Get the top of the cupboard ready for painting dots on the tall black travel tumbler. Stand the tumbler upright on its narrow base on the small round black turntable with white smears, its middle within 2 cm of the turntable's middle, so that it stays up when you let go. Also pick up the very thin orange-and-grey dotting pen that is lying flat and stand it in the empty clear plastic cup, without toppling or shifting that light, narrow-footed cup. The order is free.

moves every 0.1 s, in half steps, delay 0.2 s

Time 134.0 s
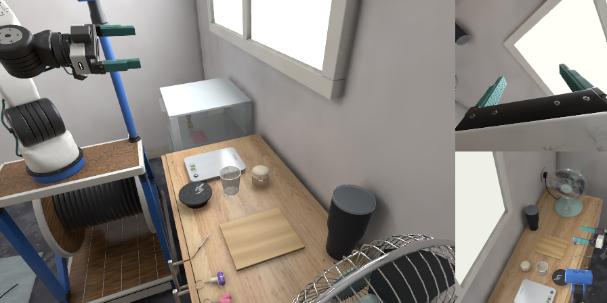C534 R447531410595507531474458587110

hold
R503516492495498504500
R507542478489492509500
R511566467483488515500
R513580460479484518500
R513588457477482520500
R514588456478482517500
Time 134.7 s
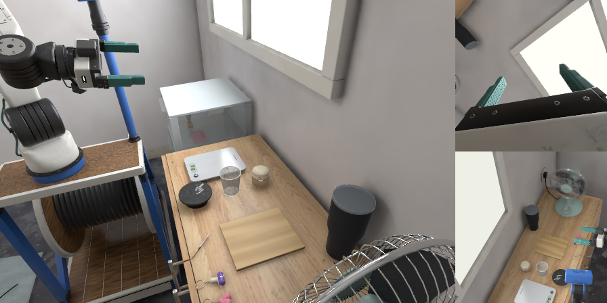C534 R449545403590521538471466589110

R513586454478480517500
R511588455476480518500
R511588455478480517500
R511586455478478517460
R511586455478478517460
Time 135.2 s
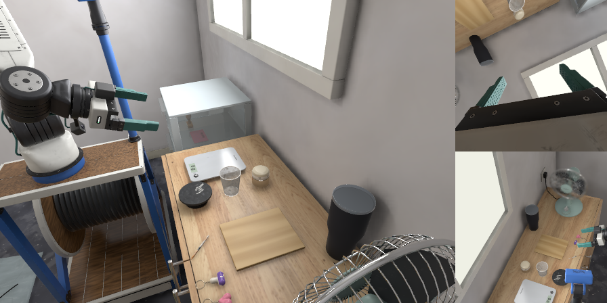C534 R452570391577544547458480588110

R511584455479478516460
R512586453478478514460
R510586454476478515460
R510586454476478515460
R510586451478478514469
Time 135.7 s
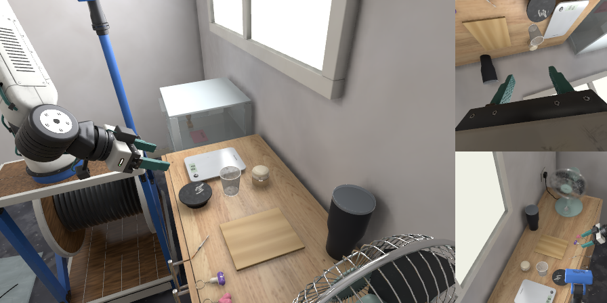C534 R455594378558565550441491580056

R510586451478478514500
R512586450476478513500
R512586450478476511500
R509586450479476513500
R510584451476478513500
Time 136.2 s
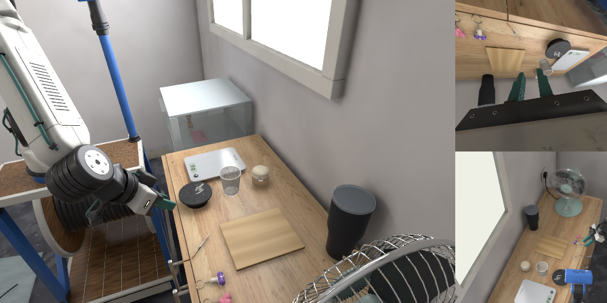C534 R458618364537581546425498566025

R512580453478478511500
R510570460482480510500
R506554468485486508500
R504532478490490504500
R502514490
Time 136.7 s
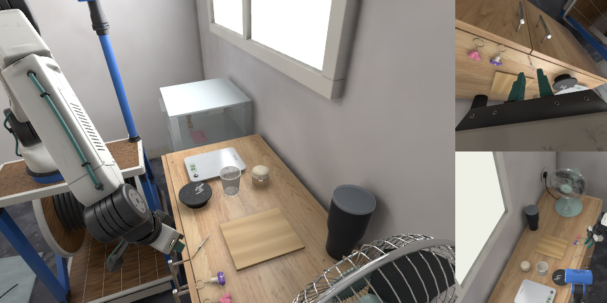C534 R461639352521591536413500550025

R500504497
R500500500
R500500500498500501500
hold
hold
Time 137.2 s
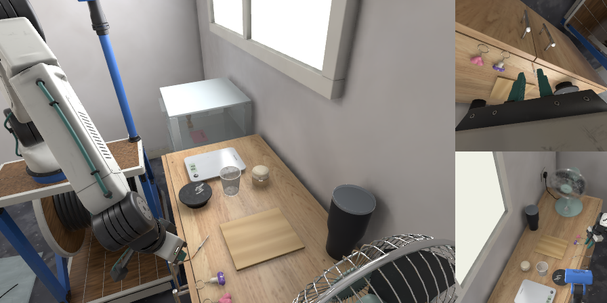C534 R461641350519592534412500548025

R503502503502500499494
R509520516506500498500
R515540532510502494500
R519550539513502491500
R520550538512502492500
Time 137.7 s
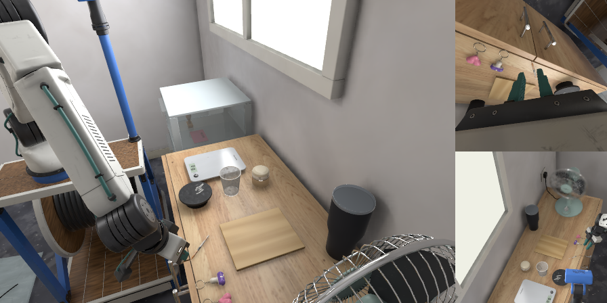C534 R463646354521590538413500548019

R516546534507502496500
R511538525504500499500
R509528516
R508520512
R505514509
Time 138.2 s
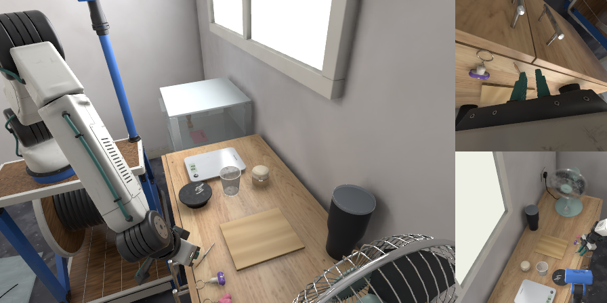C534 R467657362524586544413500549019

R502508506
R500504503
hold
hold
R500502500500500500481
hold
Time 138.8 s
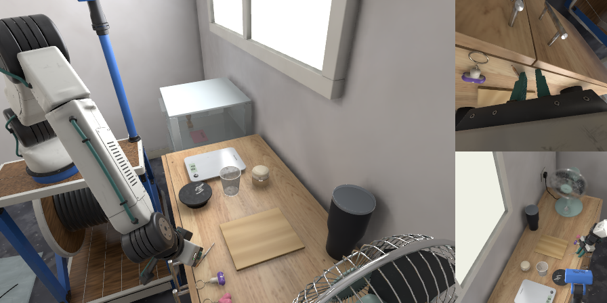C534 R468659363525586544413500549019

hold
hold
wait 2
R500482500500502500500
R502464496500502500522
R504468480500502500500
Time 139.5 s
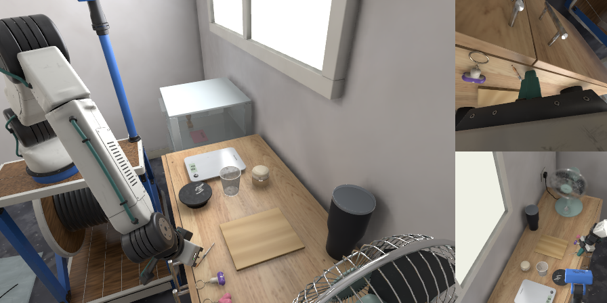C534 R468658363525586544413500550000

R506486468500504500500
R508496464
R509504468
R510514484
R508518501500502500500
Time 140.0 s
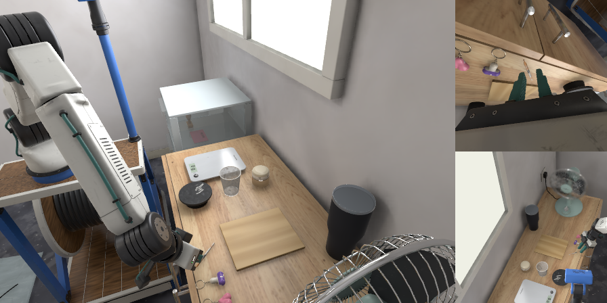C534 R470654356526587543414500551022

R507518508
R505516509
R505512506
R504510505
hold
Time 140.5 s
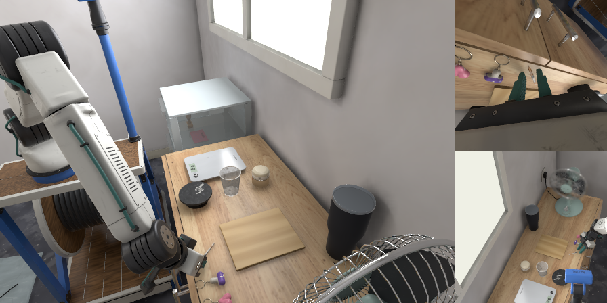C534 R472659356526587543415500552022

hold
R500500503500500500478
hold
R500500500
hold
hold
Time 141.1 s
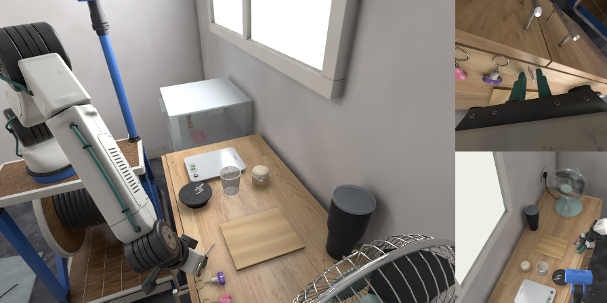C534 R472659357526587543415500552008

hold
R500478500
R500456503499498498500
R502446509492490497500
R505448514485482495500
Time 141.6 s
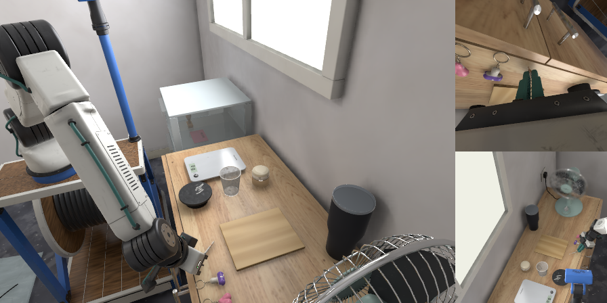C534 R472654357526587542414501552005

R506450516481478493500
R505456517479474492500
R507462523478472490500
R510464526478474490500
R511468530478474493500
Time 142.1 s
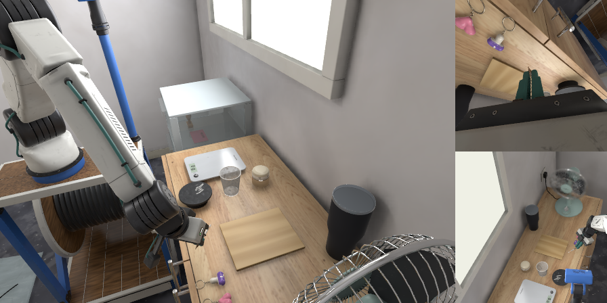C534 R474641362525592532406515530005

R509470532478472493500
R512472535479472492500
R513474536479474492500
R513478536479474492500
R513480539479472492500
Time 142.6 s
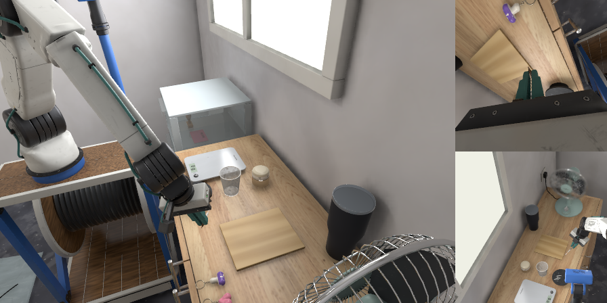C534 R477633371526595518404526500005

R513480539479472492500
R513478539479472492500
R513478539479472492500
R516478539479472492500
R514480541479472492500
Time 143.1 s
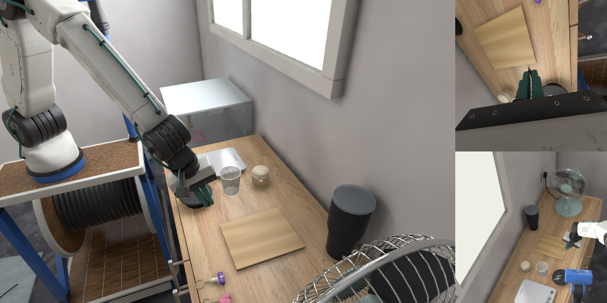C534 R481627382530595506410531469005

R514480541479474492500
R514480541481472490500
R514482541481472490500
R514482541481472490500
R516482542481472490500
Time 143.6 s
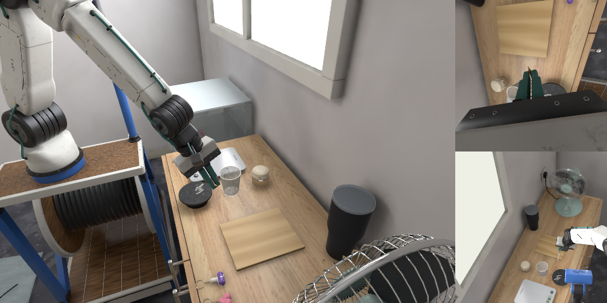C534 R485622393538592497425529440005

R516484542481472490500
R517486544481472490500
R515488545481472490500
R515490545481472490500
R515492545481470490500
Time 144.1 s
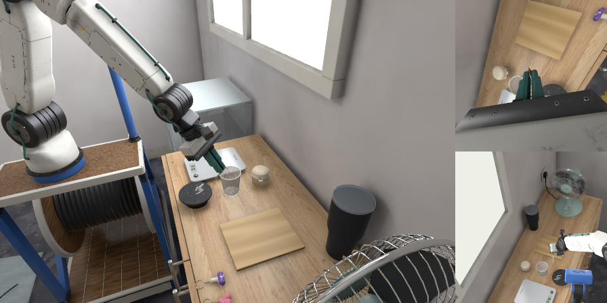C534 R490618405548587491448521417005

R517494546482470489500
R517496546482472489500
R517502546481472490500
R515504545484472490500
R514506541486476493500
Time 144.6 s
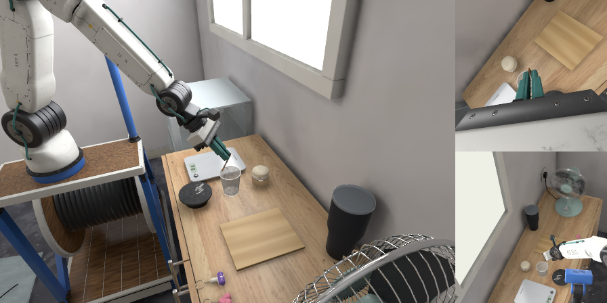C534 R494617418559580491475508404005

R509506529490482495500
R506504522493488495500
R502502511496494498500
R501502504499498498500
hold
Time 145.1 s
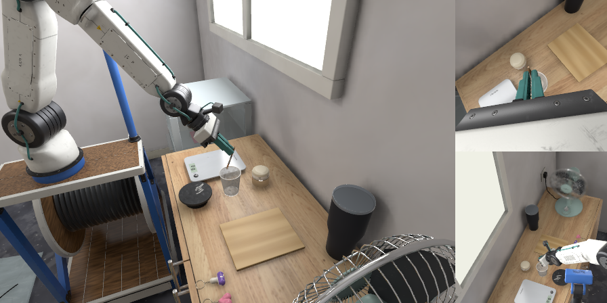C534 R497618425564577494490500401005

hold
R500524500
R499548498500500503500
R499562498
R500564500
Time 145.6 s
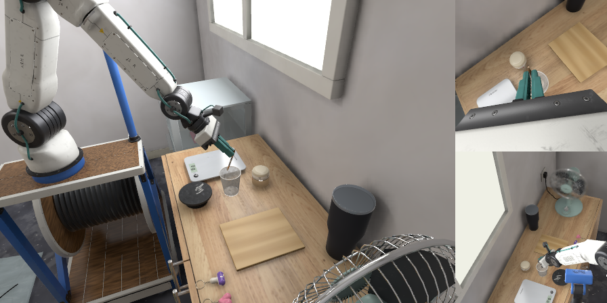C534 R497624425564577494490500400005

R500558500
R500546500
R500536500
R500530500
R498522501
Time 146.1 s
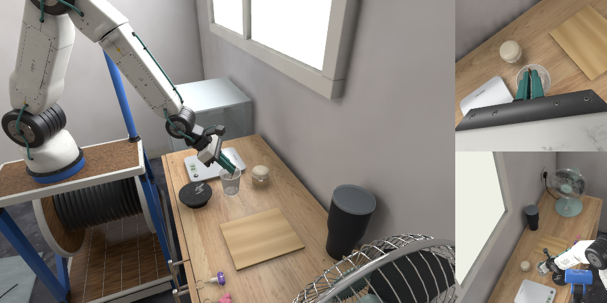C534 R497638425563577494490500400005

R498518501
R500510500
hold
hold
R500498500500500500510
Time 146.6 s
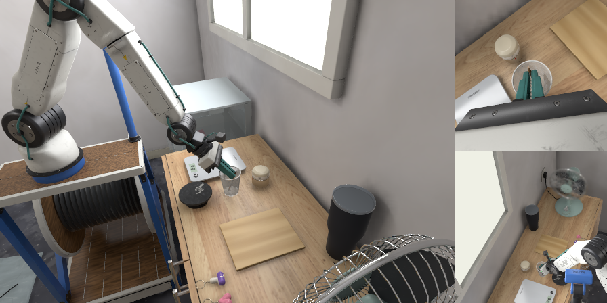C534 R497642425564577494490500400005

R500500500500500500509
hold
hold
hold
hold
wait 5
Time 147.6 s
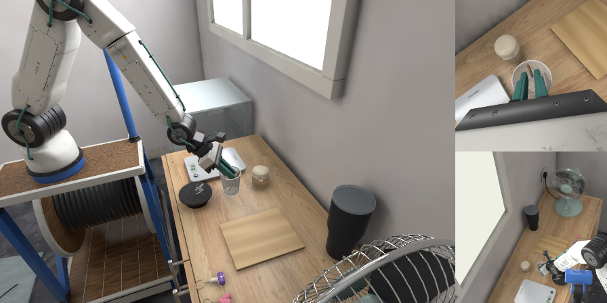C534 R497642425564577494490500400014

hold
R493470501
R489442496
R507432478497502500500
R530440455496502501540
R548452439494502502540
R560466432494502505540
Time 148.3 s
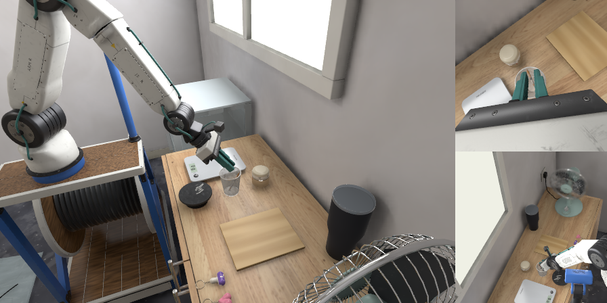C534 R499629420563577492489498401014

R564474428495502507540
R564472425497502505540
R564472425498500504540
R564472425500498503540
R564474428501498504540
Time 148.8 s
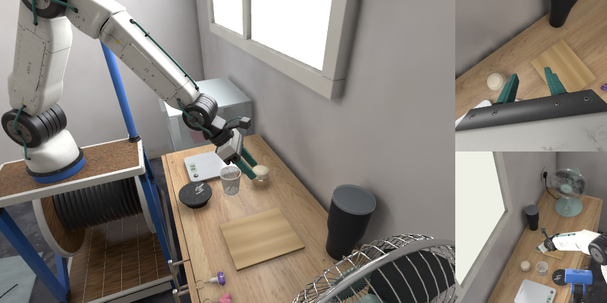C534 R516621400559580488488494401054

R566472429503496503540
R564472431503494500540
R564472431503494500516
R567472431504494499500
R567472431505492496500
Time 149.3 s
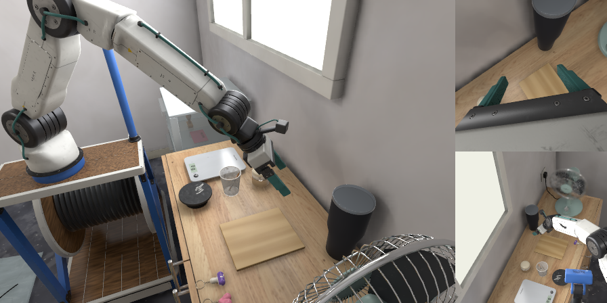C534 R534613380557582493493496400110

R561474436503492495500
R556476443503492495500
R544480456502494496500
R530486468502496496500
R515490484
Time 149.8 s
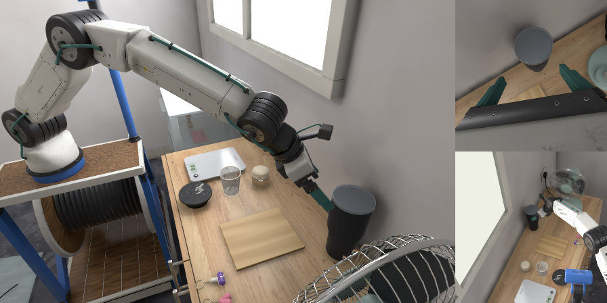C534 R550607364560580500500500400110

hold
hold
hold
R517522501
R534542502
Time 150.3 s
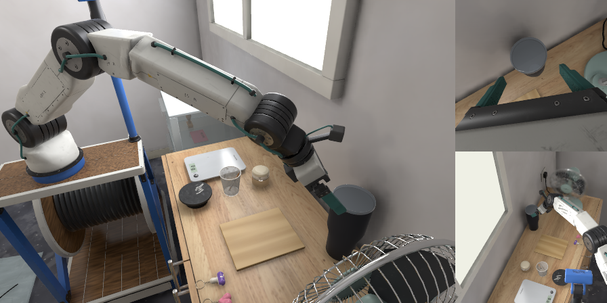C534 R552605361561579501501500400110

R540554503
R540548503499500498500
R541554501
R538550501
R530540501
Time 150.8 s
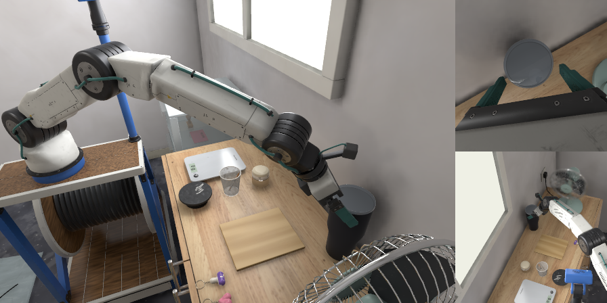C534 R563619362561579501501500400110

R521528500
R513514499
hold
hold
R500500500500500500460
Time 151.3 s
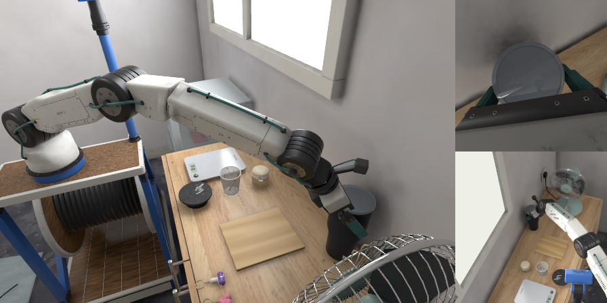C534 R568625362561579500501500400110

R500500500500500500460
R498500501500500500460
hold
R500498500500500500460
R500500500500500500490
R500500500500500500490
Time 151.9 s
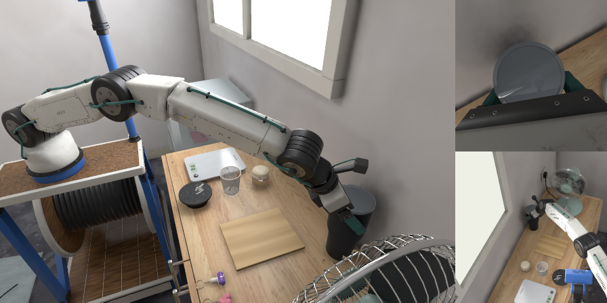C534 R568625362561579500501500400088

R500500500500500500490
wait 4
R494478502
R487454506500498500500
R475428514499496498500
R459420520
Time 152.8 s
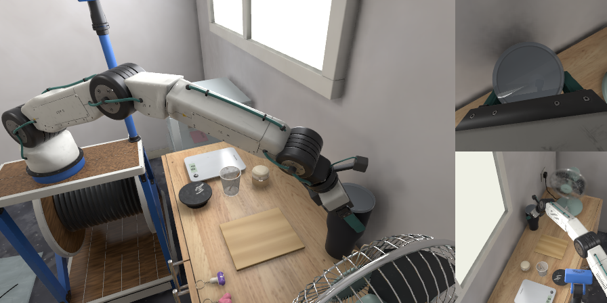C534 R567621363561579501502500400088

R443424532500496500500
R429444538
R422462542500496500500
R416474544
R412480548500496500500
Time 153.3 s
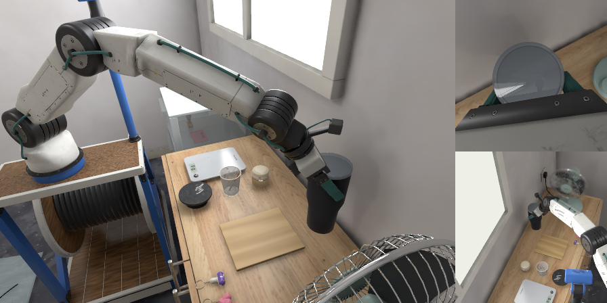C534 R550604372562579503505499400088

R410480549
R409482548503496500500
R409482548
R410482547500496500500
R410484549
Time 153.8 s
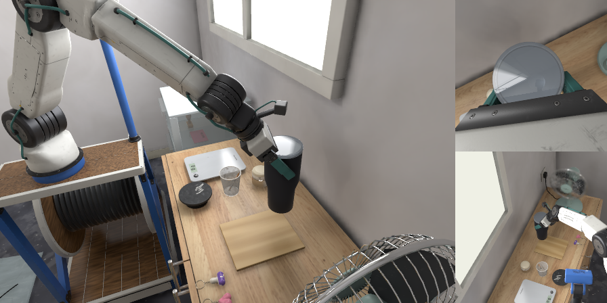C534 R525599385562578505508500400088

R410486549500496500500
R410488549
R410492549500496500500
R410496549
R410504547500496500500
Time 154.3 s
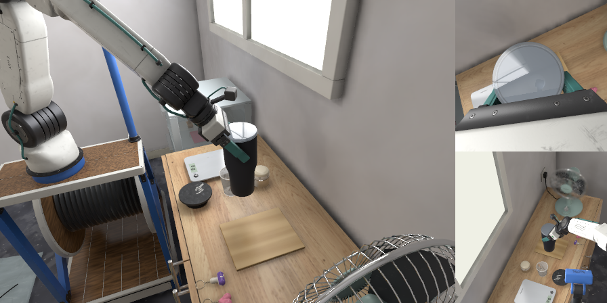C534 R500596399562578507511500401088

R412512548
R415524545501496502500
R419536544
R429542538
R443542529500498503500
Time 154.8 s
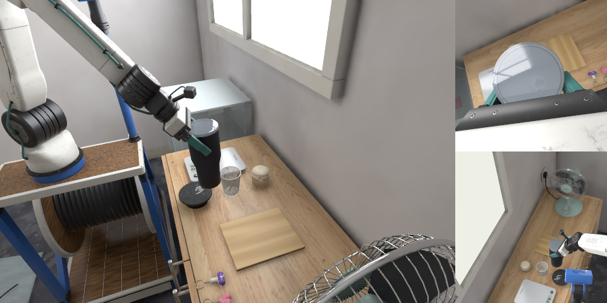C534 R476602411562578509514500401088

R462534520
R476524513500498503500
R488512505
hold
hold
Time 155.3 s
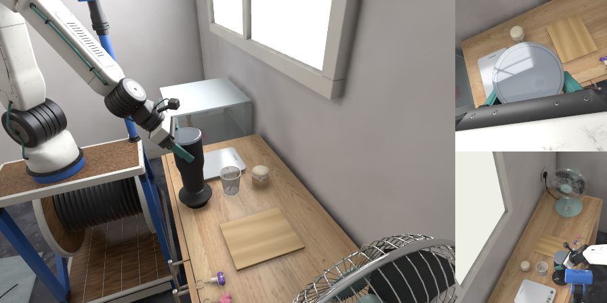C534 R466610416560579509515500401088

hold
R500512503
R500524503
R501522502
R498516501
R498512501
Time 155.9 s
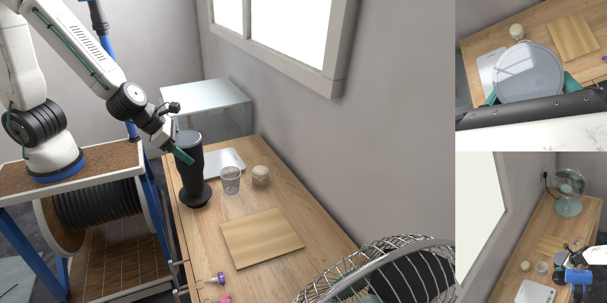C534 R466613417560579509515500401088

R500510500
hold
hold
R498502501500500500522
hold
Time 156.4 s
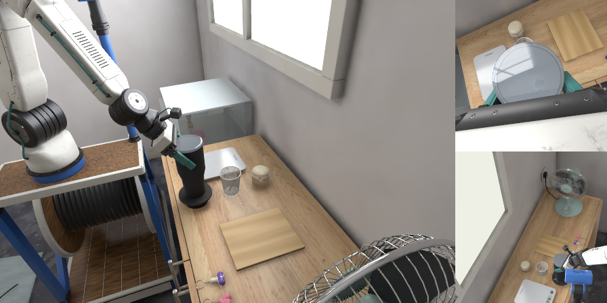C534 R466616417561579509515500401088

hold
hold
hold
hold
R499498498
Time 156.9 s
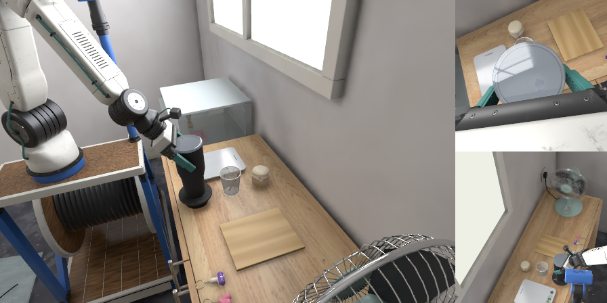C534 R466616417561579509515500401110

R487484498
R473464497500500497500
R461444495
R450432491500500497500
R447424491502498496500
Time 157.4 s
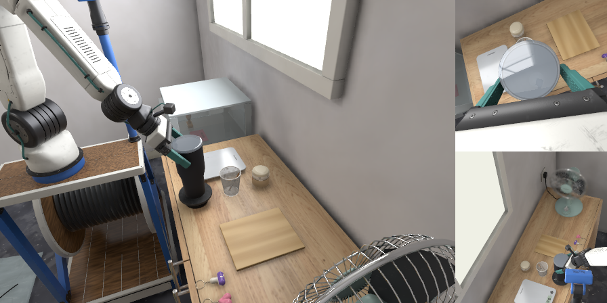C534 R461609416562578509515500401110

R451420493500498494500
R461418495499500493500
R470414497501500492500
R479430497501498492500
R485448498501498492500
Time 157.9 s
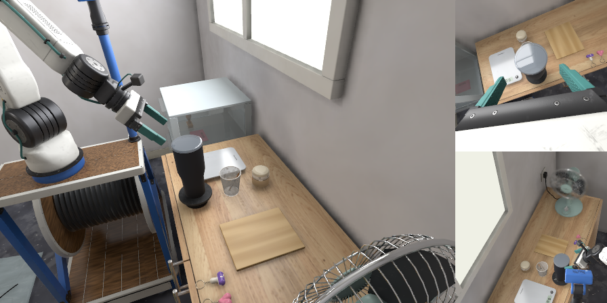C534 R448586414566574510516499401110

R493472498
hold
hold
R500500500
hold
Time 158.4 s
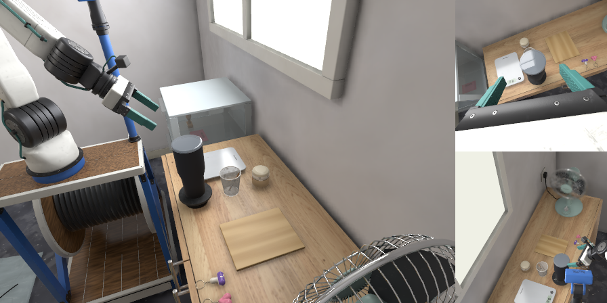C534 R446579414569572511517499401110

hold
hold
hold
hold
hold
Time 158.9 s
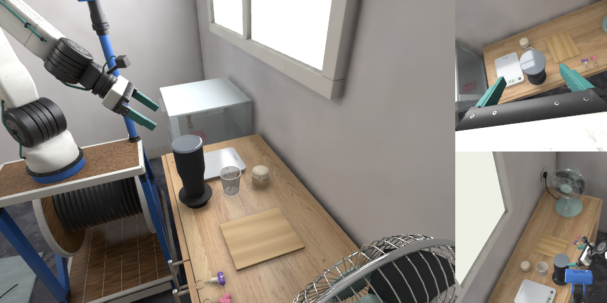C534 R446579414569572511517499401110

hold
